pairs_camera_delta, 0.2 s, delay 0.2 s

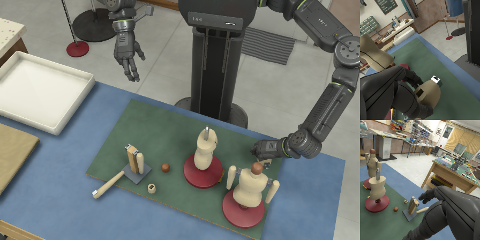R -124 -158 1104, 30 61 73, -21 79 -57, 77, tips 13 -5 105, 20 84 106, 6 84 105, -8 33 55, -18 33 50. L 285 114 1242, 6 44 89, 96 23 -18, 40, tips 13 -11 105, 20 -64 106, 5 -62 106, -8 -34 52, -17 -33 47. Base. Camera 1149, 0 -58 -81

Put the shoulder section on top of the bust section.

R: position x=+0 y=+0 z=+0 grip=-1 thumb thumb_x=+0 thumb_y=+0 thumb_z=+0 index index_x=+0 index_y=+0 index_z=+0 middle middle_x=+0 middle_y=+0 middle_z=+0 ring ring_x=+0 ring_y=+0 ring_z=+0 little little_x=+0 little_y=+0 little_z=+0 | L: position x=-34 y=-37 z=-63 rotation rx=-0.1 ry=-18.1 rz=-24.4 grip=-15 thumb thumb_x=+2 thumb_y=-20 thumb_z=-3 index index_x=-1 index_y=+10 index_z=-1 middle middle_x=+0 middle_y=+11 middle_z=-3 ring ring_x=+0 ring_y=+0 ring_z=-2 little little_x=+0 little_y=-1 little_z=-3 | base forward=+0 left=+0 turn_left=+0.0
